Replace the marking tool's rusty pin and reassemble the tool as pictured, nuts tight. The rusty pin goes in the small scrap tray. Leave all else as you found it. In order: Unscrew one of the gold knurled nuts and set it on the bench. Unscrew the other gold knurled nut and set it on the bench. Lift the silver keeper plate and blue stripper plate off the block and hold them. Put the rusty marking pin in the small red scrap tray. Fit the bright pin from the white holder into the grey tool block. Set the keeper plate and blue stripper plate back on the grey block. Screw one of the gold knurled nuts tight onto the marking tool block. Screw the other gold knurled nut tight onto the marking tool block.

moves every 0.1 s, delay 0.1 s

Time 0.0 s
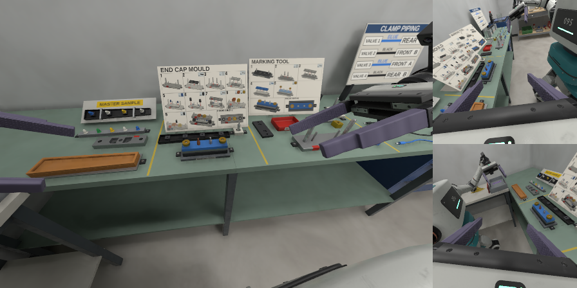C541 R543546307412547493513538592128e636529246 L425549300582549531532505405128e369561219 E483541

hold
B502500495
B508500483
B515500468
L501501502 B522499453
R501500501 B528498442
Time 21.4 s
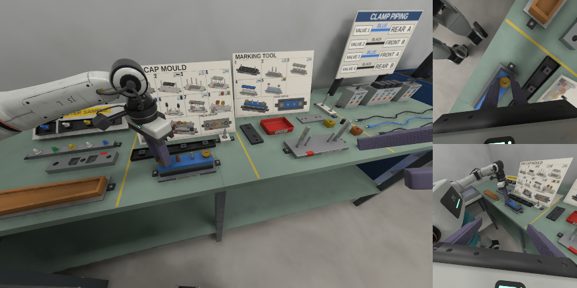C544 R566546284414547521541538583128e634529196 L456596320500600500408500540028e392538283 E502544

L500500500500446500500
L500500500500446500500
L500499500500446500500
L500499500500446501500
L501499500500446501500e500497500
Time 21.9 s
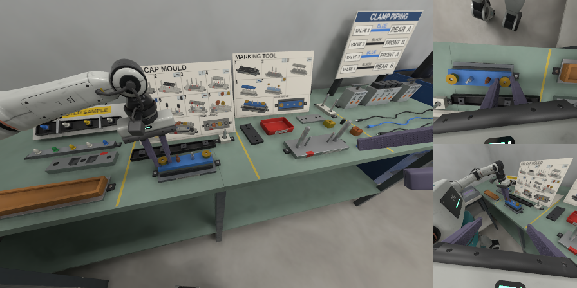C544 R566546284414547521541538583128e634529196 L456596320500600500419500442028e392538283 E502544

L501499500500446500500
L501499500500446500500
L501499500500446500500
L501499500500446500500
L501499500500446500500e499496499
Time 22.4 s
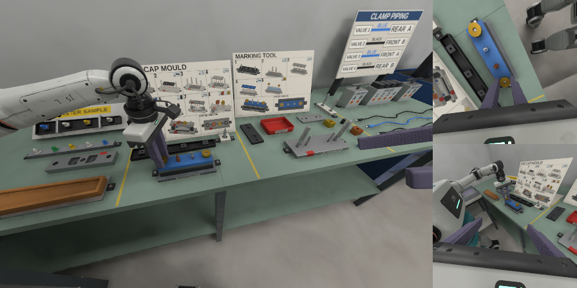C544 R566546284414547521541538583128e634529196 L456595320500600500508500400028e392536283 E502544

L501499500500446500500
L501499500500446500500
L501499500500446500500
L501499500500446500500
L501499500500446500500
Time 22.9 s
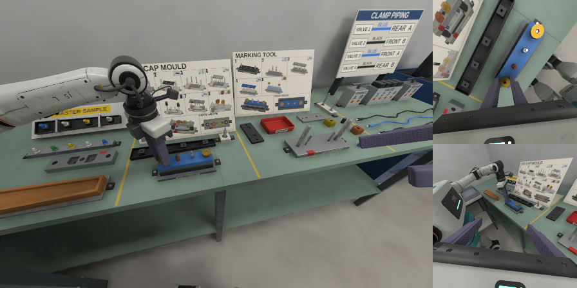C544 R566545284414547521541538583128e634529196 L456594320500600500589500455028e392535283 E502544

L501499500500446500500e500496500
L500499500500445500500
L500499500500445500500
L500499500500446500500
L500499500500446500500
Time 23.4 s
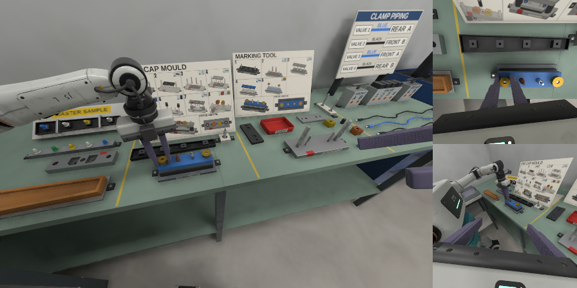C544 R566546284414547521541538583128e634529196 L456595320500600500584500554028e392534282 E502544

L500499500500446501500
L500499500500446501500e502495501
L500499500500446500500
L500499500500450500500
L500499500500469500500
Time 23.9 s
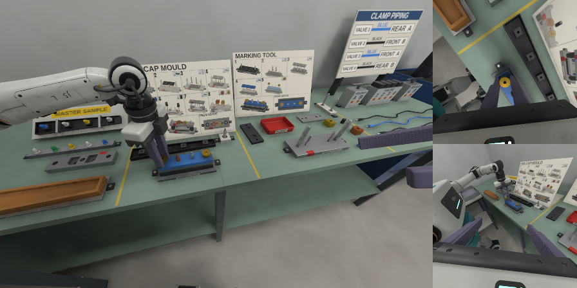C544 R566546284414547521541538583128e634529196 L456595320500600500498500600028e392533282 E502544

L500499500500489500500
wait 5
L500499499
hold
hold
L500498499500500500510
L500498499500500500508
hold
hold
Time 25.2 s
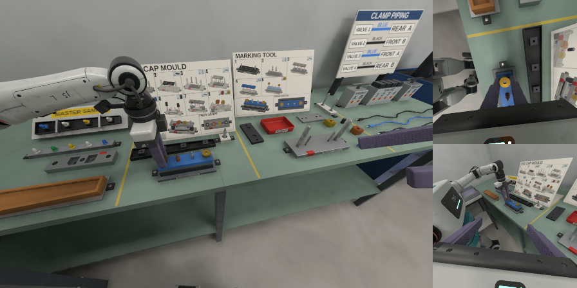C544 R566546284414547521541538583128e634529196 L456594320500600500480500598028e391533282 E502544

hold
hold
L500501501500512500500
L500501500500534500500
L500500500500549500500
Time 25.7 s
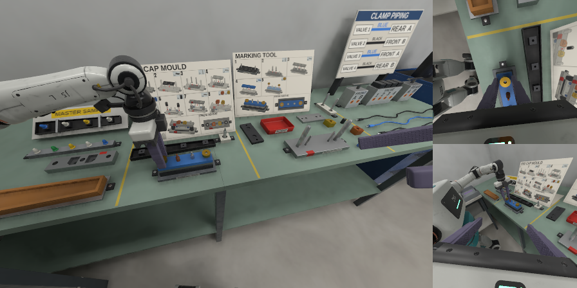C544 R566546284414547521541538583128e634529196 L456594320500600500495500600036e391533282 E502544

L500500500500553500500
L500500500500554500500e500499500
L500500500500554500500
L500500500500554500500
L500501500500554500500
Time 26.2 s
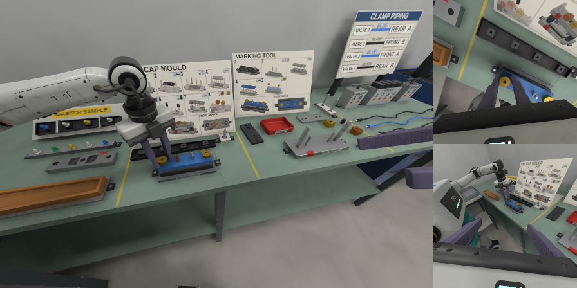C544 R566546284414547521541538583128e634529196 L456594320500600500582500558036e392534282 E502544

L500500500500554500500
L500500500500554500500
L500500500500554500500
L500500500500554500500e499498499
L500500500500554500500
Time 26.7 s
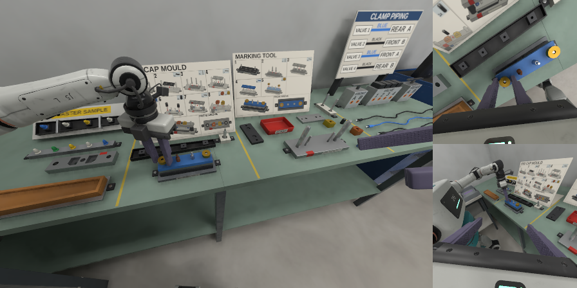C544 R566546284414547521541538583128e634530196 L456595320500600500587500450036e392535283 E502544

L500500500500554500500
L501500500500554499500
L500500500500554500500
L500500500500554500500
L500500500500554500500
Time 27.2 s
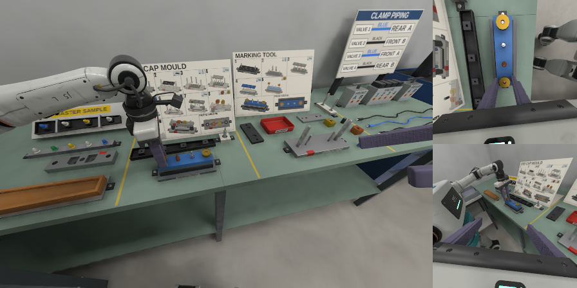C544 R566545284414547521541538583128e634529196 L456594320500600500512500401036e392536283 E502544

L500500500500554500500e500499500
L500500500500554500500
L500500500500554500500
L499500500500554500500
L499500500500554500500
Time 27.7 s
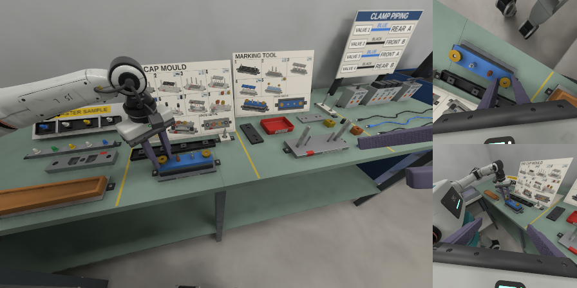C544 R566546284414547521541538583128e634529196 L456594320500600500421500438036e392537283 E502544

L500500500500554501500
L500500500500554501500e500498500
L501500500500554500500
L500500500500554500500
L500500500500554500500
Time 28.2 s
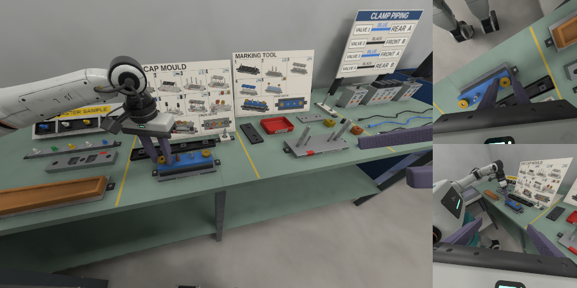C544 R566546284414547521541538583128e634529196 L456594320500600500407500536036e392537283 E502544

L500500500500542500500
L500500500500520500500
hold
hold
L500500500500499500480
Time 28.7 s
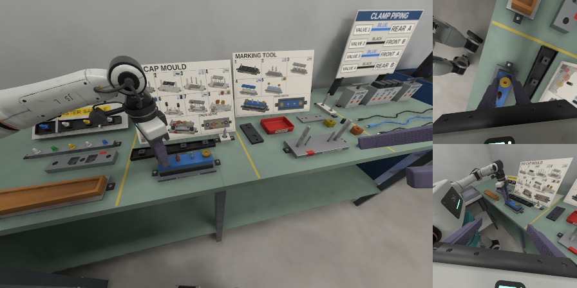C544 R566546284414547521541538583128e634529196 L456594320500600500434500575036e392537283 E502544

hold
hold
hold
hold
hold
L501500500500488500500
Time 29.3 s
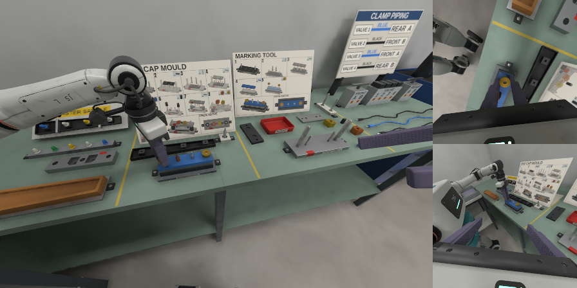C544 R566546284414547521541538583128e634529196 L456594320500600500434500575028e392537283 E502544

L501500500500466500500
L501500500500451500500e500497500
L500500500500447500500
L500500500500446500500
L500500500500446500500
